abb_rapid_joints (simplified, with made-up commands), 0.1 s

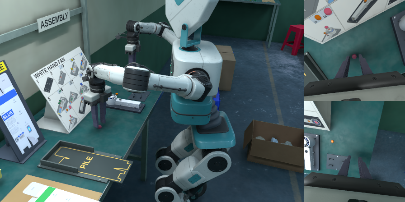R joints 104 67 -84 123 -75 103 -107, 357 -281 107, 0 0 -100, -25 -97 0, 30. L joints 115 36 -117 99 108 -76 23, 472 178 30, 0 0 -100, -53 -85 0, 36. Torso joints 231. Base. Camera 235 1311 755, 0 -88 -47, -100 -2 4
T_ROB_R: MoveAbsJ [104.4,66.5,-83.8,122.6,-74.6,103.0,-107.3], v10, fine, tool0;
T_ROB_R: g_MoveTo 30.3;
T_ROB_L: MoveAbsJ [114.7,35.9,-117.3,98.6,108.3,-75.8,23.4], v10, fine, tool0;
T_ROB_L: g_MoveTo 36.1;
Set_torso [231.3];
Set_base [0.0,0.0,0.0];

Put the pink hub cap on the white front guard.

T_ROB_L: MoveAbsJ [113.5,35.9,-117.7,98.9,107.2,-74.6,23.8], v80, fine, tool0;
